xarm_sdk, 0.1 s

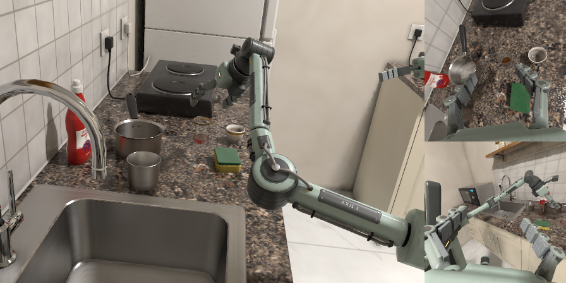R 397 -90 320, 7 100 -7, 92 -9 -39, 116. L 778 188 168, 66 -7 -74, -28 -95 -16, 88. Camera -43 957 579, 65 -63 -43, -66 -75 9
right.set_servo_cartesian([397.2, -90.1, 319.6, -100.5, -66.9, 5.8])
right.set_gripper_position(850)
left.set_servo_cartesian([778.3, 188.2, 168.3, -167.8, -40.4, -24.8])
left.set_gripper_position(645)

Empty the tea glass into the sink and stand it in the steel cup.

right.set_servo_cartesian([397.0, -90.4, 319.7, -100.3, -66.9, 5.7])
left.set_servo_cartesian([813.1, 157.7, 148.9, -177.1, -39.1, -11.2])
